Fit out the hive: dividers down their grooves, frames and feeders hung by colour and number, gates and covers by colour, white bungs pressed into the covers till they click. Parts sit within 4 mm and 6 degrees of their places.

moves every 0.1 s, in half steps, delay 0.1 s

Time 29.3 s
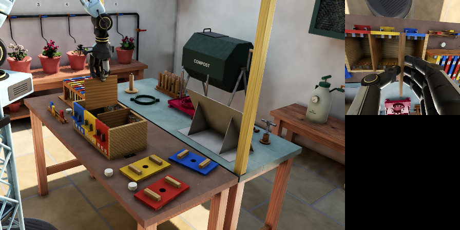C523 R422624655495600509438490578002t500485675i530511678m500511678r470511678e370465603

R502510501
R502510501499500502500
R502510501
R502510501
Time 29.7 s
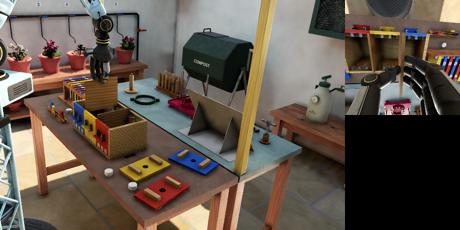C523 R423627655494600508438490578002t500485675i530511678m500511678r470511678e372467604

hold
hold
hold
R500520500
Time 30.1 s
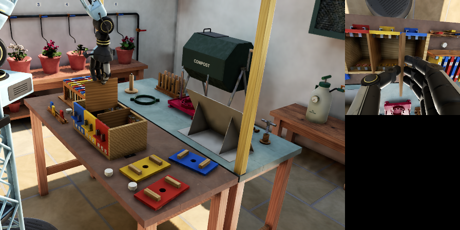C523 R423628655494600508438490578002t500485675i530511678m500511678r470511678e373467605

R500544500
R500562500
R500566500500498500500e533534539
R498568499e534536537
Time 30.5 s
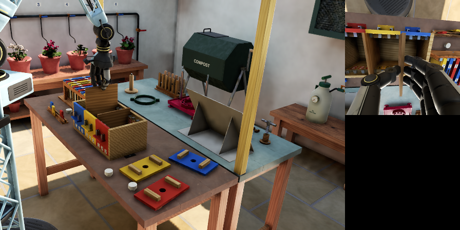C523 R423637656494600507438490578002t500485675i530511678m500511678r470511678e378471609

R499568502e538538532
R500564500e540536526
R500558500
R498542499
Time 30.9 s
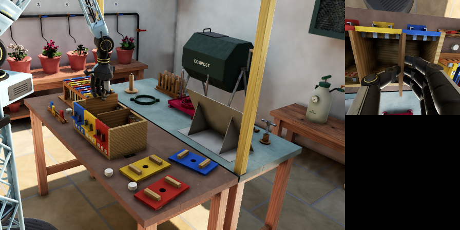C523 R423651656494600507437490577002t500485675i530511678m500511678r470511678e386479616

R498526499
R500516500
R500514500
R500510500
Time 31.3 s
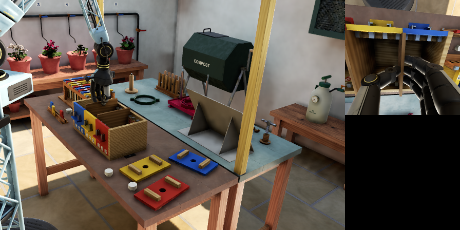C523 R423657656494600507437490577002t500485675i530511678m500511678r470511678e390483619

hold
hold
hold
Rt500512495i500494498m500494498r500494498
Rt500504498i500498499m500498499r500498499
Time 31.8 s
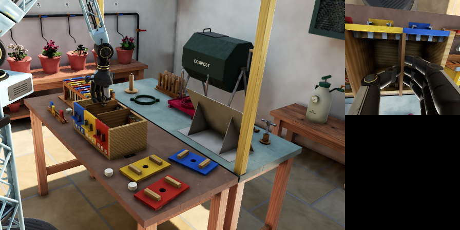C523 R423658656494600508437490577002t500485675i530511678m500511678r470511678e391484619

Rt500499500i500501500m500501500r500501500
hold
Rt500499500i500501500m500501500r500501500
hold
Rt500498500i500502500m500502500r500502500
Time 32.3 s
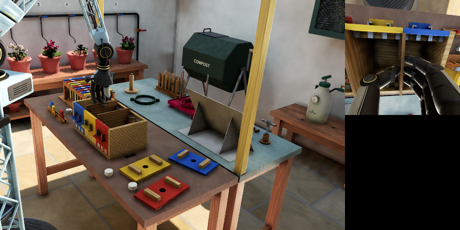C523 R423658656494600508437490577007t500483676i530513678m500513678r470513678e391484619

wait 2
Ri500503500m500503500r500503500
R500498500
R500482500
R498466503
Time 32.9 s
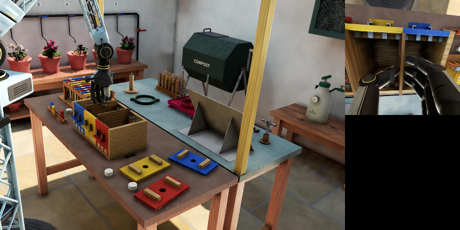C523 R423658656494600508437490577012t500481676i530516678m500516678r470516678e391484619

R488458521
R477464546498500499500
R462480574
R450494590497500498500
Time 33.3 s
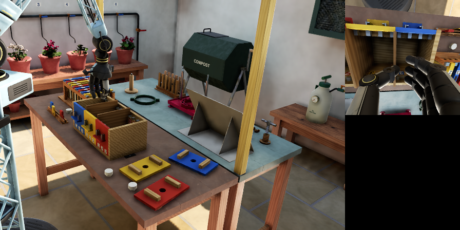C523 R420650662495600507437491577012t500481676i530516678m500516678r470516678e385480619

R445500599
R444500604498500499500
R445500602498500499500
R445500602e440524560
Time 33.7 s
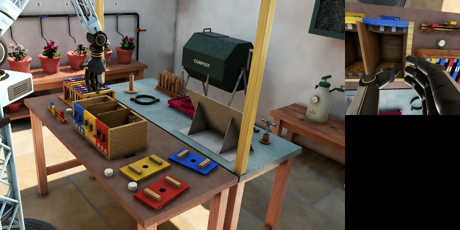C523 R410649680495600506437493578012t500481676i530516678m500516678r470517678e374483630

R445500602498500499500e440526557
R445500602500500497500
R447500600500500497500
R445500602498500499500
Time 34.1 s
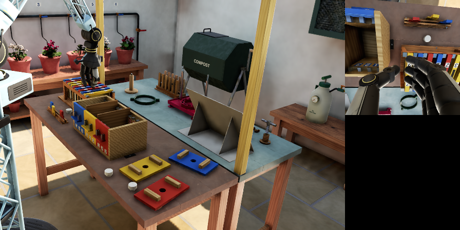C523 R398649704497600504437495578012t500481676i530517678m500517678r470517678e362488642

R444500604498500499500
R445502602500500497500
R447500600500500497500
R447500600
